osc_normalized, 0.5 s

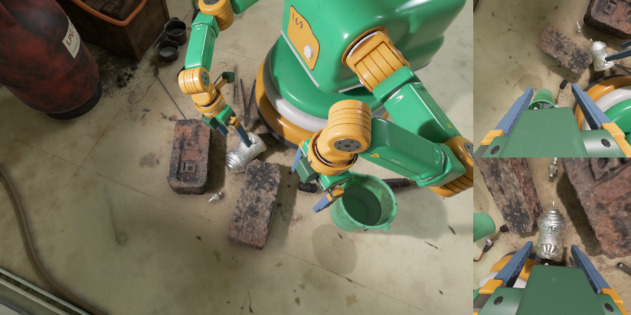R 324 69 105, -32 23 -92, 43 -83 -36, 80. L 269 310 262, 0 0 -100, 0 -100 0, 80. Camera 472 428 799, -16 -39 -91, -92 38 0

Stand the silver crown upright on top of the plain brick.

[-0.098, 0.082, -0.290, 0.000, 0.000, 0.000, -1.00, 0.000, 0.000, 0.000, 0.000, 0.000, 0.000, -1.00]
